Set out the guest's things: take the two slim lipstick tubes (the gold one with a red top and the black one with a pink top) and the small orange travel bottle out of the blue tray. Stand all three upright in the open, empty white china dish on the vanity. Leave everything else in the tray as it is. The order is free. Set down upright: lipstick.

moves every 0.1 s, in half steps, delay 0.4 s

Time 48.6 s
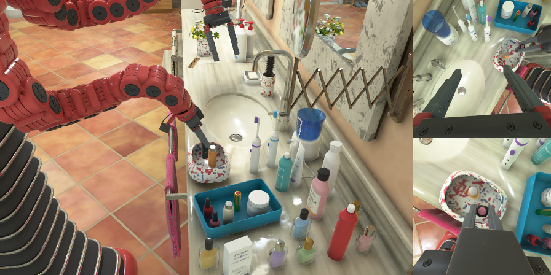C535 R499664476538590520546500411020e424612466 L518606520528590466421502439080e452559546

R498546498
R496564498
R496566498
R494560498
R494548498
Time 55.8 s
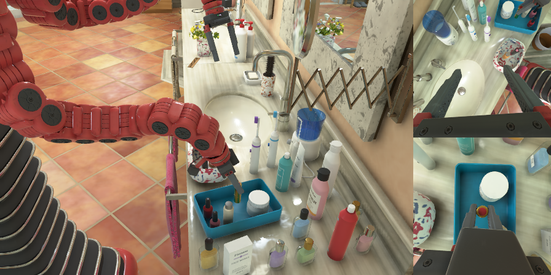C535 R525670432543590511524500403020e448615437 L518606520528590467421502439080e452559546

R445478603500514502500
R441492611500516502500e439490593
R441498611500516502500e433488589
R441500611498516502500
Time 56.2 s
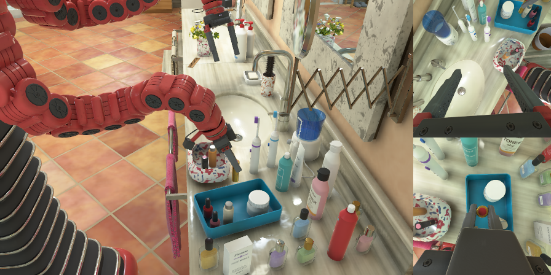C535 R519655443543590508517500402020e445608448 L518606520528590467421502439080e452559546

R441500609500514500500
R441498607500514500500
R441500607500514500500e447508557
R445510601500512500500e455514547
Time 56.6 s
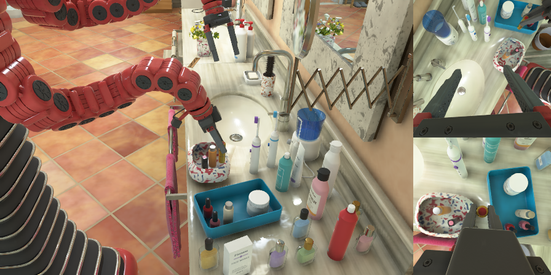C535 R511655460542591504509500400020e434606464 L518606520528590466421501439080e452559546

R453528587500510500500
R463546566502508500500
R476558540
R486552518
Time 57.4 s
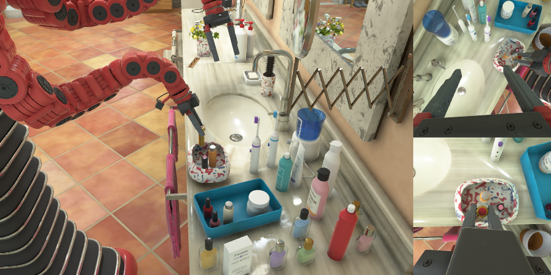C535 R496665489542591498496500400020e420612477 L518606520528590467421502439080e452559546

hold
hold
hold
R498496496
hold
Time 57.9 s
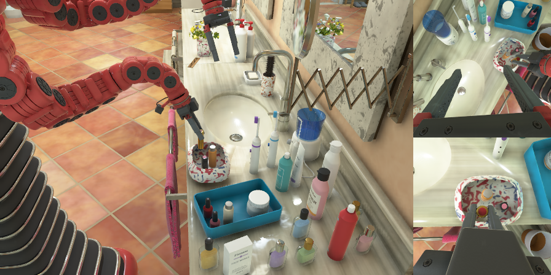C535 R496666489542591499497501400020e419612477 L518606520528590466421502439080e452559546

R498496496
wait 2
R498522498
R498546498
R498564496498502498500
R500564496
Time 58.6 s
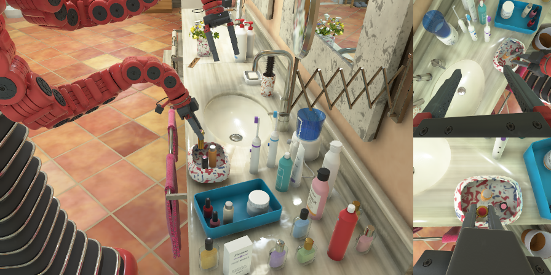C535 R496666489542591499497500400020e419612477 L518606520528590466421502439080e452559546

R498556498
R496546498
R496534498
R498524498
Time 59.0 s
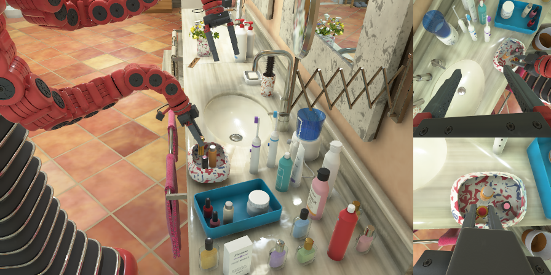C535 R496675489543590497496499400020e420618475 L518606520528590467421502439080e452559546

R498514498502500500500
hold
hold
hold
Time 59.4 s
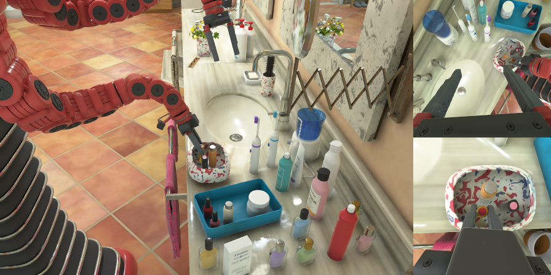C535 R496683489543590498496499400020e420622473 L518606520528590467421502439080e452559546

hold
R498498498500498500516
hold
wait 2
R496494498
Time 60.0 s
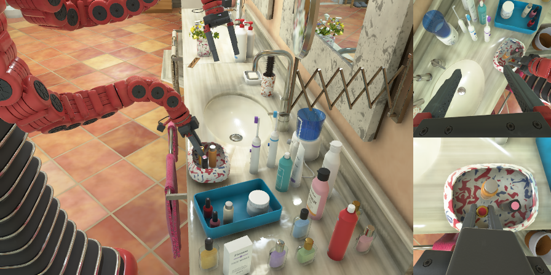C535 R496684489543590498496500400020e419622473 L518606520528590466421502439080e452559546

R488476500
R478454500
R468426500
R460408500
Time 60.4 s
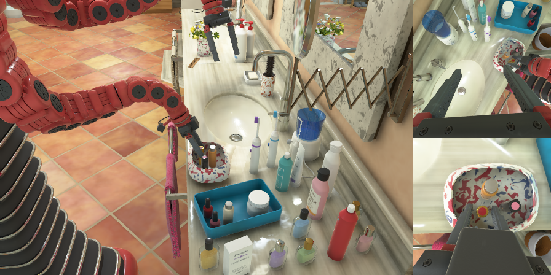C535 R496684489543590498497500400036e419622473 L518606520528590466421502439080e452559546

R456398500
R456398500
R462408500e474446530
R468422500
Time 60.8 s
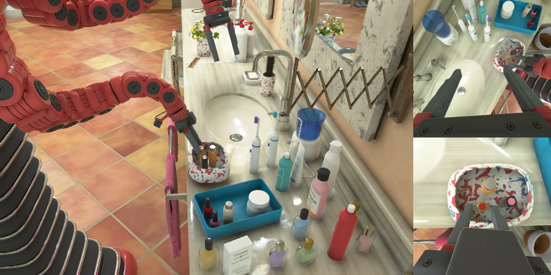C535 R492675489543590499497500400036e414617476 L518606520528590466421501439080e452559546

R478450500498502502500
hold
hold
hold
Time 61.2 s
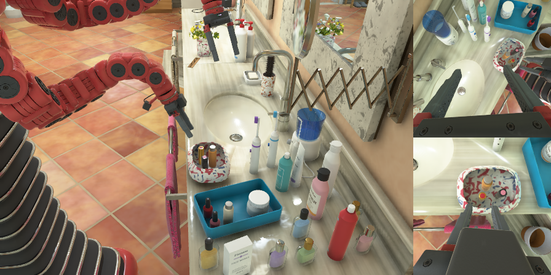C535 R485659489543590499497501400036e407608481 L518606520528590466421501439080e452559546

hold
hold
hold
hold
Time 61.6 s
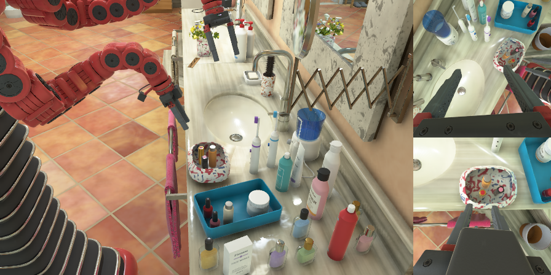C535 R483654490543590498496500400036e407606482 L518606520528590466421502439080e452559546

hold
hold
hold
hold
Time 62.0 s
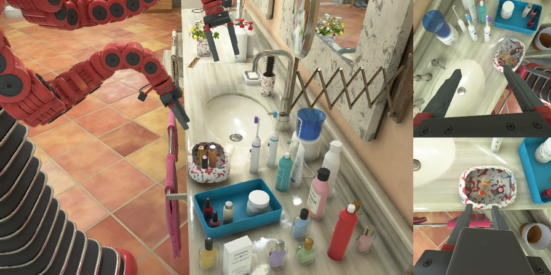C535 R483654489543590498496500400036e407606482 L518606520528590467421502439080e452559546

hold
hold
hold
hold
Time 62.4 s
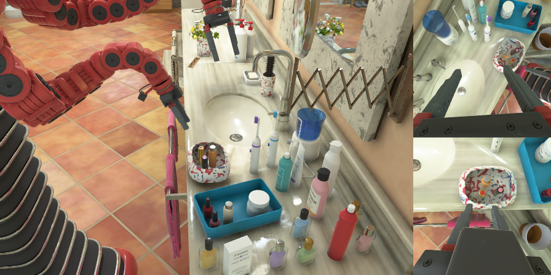C535 R483654489543590498496500400036e407606482 L518606520528590466421502439080e452559546

done
